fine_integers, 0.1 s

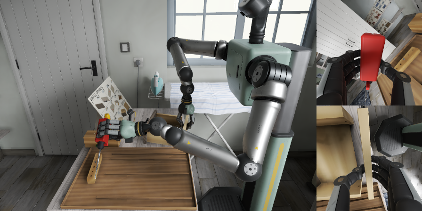R 350 -81 79, 0 0 -100, -98 21 0, 8, tips 0 -15 145, 23 11 146, 0 11 146, -23 11 146. L 732 262 242, 97 -10 -20, -23 -51 -83, 35, tips 0 28 145, 23 -24 146, 0 -25 146, -23 -25 147. Base. Camera 483 1022 725, 2 -91 -42, -100 -2 -2
35025,-8064,7932,-19689,24445,9,833,0,-1523,14468,2303,1118,14588,0,1080,14605,-2303,1085,14593,73170,26156,24216,-17647,11060,-15233,3546,0,2842,14497,2303,-2441,14557,0,-2474,14598,-2303,-2508,14656,0,0,0

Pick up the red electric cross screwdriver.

35026,-8073,7977,-19687,24443,4,0,0,1521,12841,2303,-687,13688,0,-1108,13424,-2303,-616,13791,72025,26265,23970,-16580,12325,-14083,2078,0,-642,13049,2303,-462,13848,0,-395,13864,-2303,-419,13964,-1,3,1
